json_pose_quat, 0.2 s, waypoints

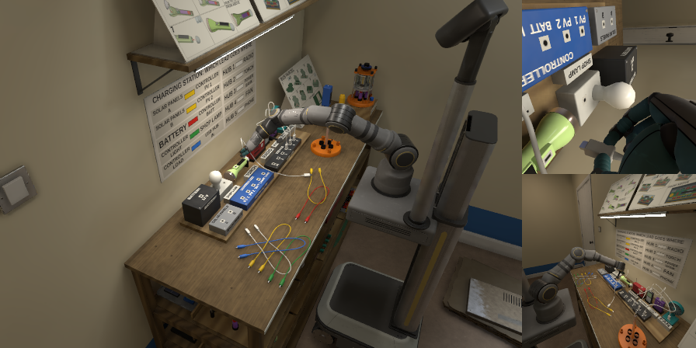R 663 110 142, 66 1 -75, 0 100 1, 3, tips 14 27 91, 15 48 92, 5 38 53. Base. Camera -6 1222 1002, 37 -71 -60, -89 -46 0
{"arm": {"position": [0.663, 0.110, 0.142], "rotation": [0.350, 0.002, 0.937, 0.005], "gripper": 0.003, "thumb": [0.014, 0.027, 0.091], "index": [0.015, 0.048, 0.092], "middle": [0.005, 0.038, 0.053]}, "base": [0.000, 0.000, 0.000]}

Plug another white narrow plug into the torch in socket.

{"arm": {"position": [0.697, 0.111, 0.124], "rotation": [0.366, -0.002, 0.930, 0.011], "gripper": 0.000, "thumb": [0.016, 0.041, 0.084], "index": [0.018, 0.035, 0.084]}}
